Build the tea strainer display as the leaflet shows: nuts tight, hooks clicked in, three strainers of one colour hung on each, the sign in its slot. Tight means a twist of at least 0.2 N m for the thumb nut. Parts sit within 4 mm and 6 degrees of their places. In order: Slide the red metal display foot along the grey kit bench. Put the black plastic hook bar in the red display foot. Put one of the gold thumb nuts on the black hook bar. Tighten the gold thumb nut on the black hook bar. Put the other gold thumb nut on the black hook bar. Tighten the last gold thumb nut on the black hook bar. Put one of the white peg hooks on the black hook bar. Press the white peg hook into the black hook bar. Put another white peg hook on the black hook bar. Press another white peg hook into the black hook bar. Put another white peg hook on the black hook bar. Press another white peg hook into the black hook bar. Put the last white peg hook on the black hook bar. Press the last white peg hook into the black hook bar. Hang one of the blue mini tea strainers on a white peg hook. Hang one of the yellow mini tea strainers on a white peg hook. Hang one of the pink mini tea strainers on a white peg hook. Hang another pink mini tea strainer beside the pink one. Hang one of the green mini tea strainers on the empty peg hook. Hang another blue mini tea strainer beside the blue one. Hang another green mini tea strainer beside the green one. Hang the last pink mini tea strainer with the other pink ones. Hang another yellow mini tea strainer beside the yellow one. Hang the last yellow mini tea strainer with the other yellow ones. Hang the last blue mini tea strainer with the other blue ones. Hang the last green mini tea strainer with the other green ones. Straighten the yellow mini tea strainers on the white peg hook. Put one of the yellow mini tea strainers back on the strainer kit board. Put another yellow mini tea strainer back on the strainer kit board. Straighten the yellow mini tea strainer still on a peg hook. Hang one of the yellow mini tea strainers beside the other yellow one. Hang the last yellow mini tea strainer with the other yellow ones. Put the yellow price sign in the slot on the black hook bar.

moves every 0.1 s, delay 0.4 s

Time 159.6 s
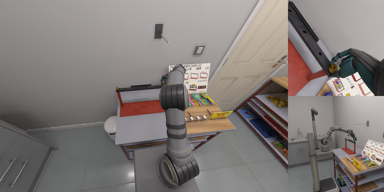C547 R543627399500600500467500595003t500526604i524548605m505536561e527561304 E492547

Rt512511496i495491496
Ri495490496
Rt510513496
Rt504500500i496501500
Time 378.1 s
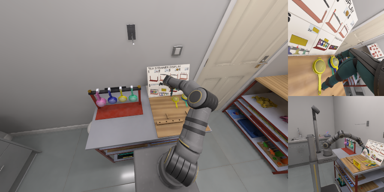C547 R572650402512599494576495565081t513491604i518587605m503588606e561574313 E492547

R500518500
hold
R499502500
hold
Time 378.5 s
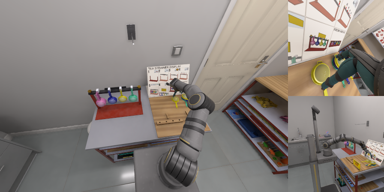C547 R580663407499600499583501555081t513491604i518587605m503588606e566586318 E492547

hold
hold
hold
hold
hold
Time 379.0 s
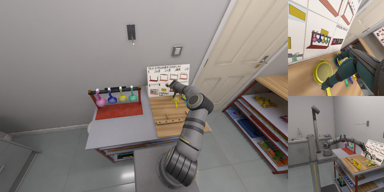C547 R580667407500600500583500556081t513491604i518587605m503588606e566588319 E492547

R499500500
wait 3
R498508499500498500500
R497516499500497499500
R497523499
R498524500500498500500
R499523500
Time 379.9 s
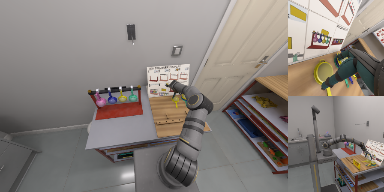C547 R580667407500600500583500556081t513491604i518587605m503588606e566588319 E492547

R500520500
R500514499
hold
R500503500
